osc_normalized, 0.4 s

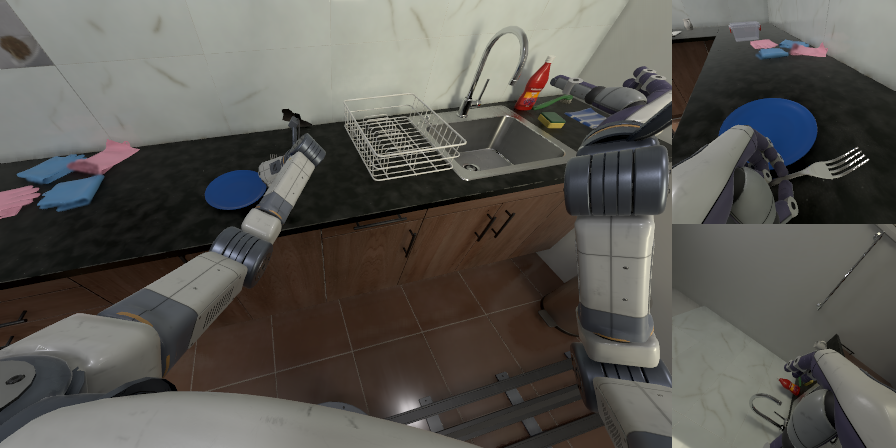R 597 -302 1283, 97 22 9, 22 -97 4, 96, tips 15 -12 123, 21 106 124, 4 106 125, -13 107 122, -28 104 102. L 731 333 905, 51 23 -83, 42 -91 0, 0, tips 18 -35 106, 19 -54 108, 6 -44 67, -10 -42 60, -21 -40 54. Base. Camera 127 11 1422, 64 12 -76, 19 -98 0

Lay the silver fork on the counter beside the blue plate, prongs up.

[0.000, 0.000, 0.000, 0.000, 0.000, 0.000, -1.00, 0.000, 0.000, 0.000, 0.000, 0.000, 0.000, 0.000, 0.000, 0.000, 0.000, 0.000, 0.000, 0.000, 0.000, 0.000, 0.000, 0.000, 0.000, 0.000, 0.000, 0.000, 1.00, 0.000, 0.000, 0.000, 0.000, 0.000, 0.000, 0.000, 0.000, 0.000, 0.000, 0.000, 0.000, 0.000, 0.000, 0.000, 0.045, -0.106, -0.001]
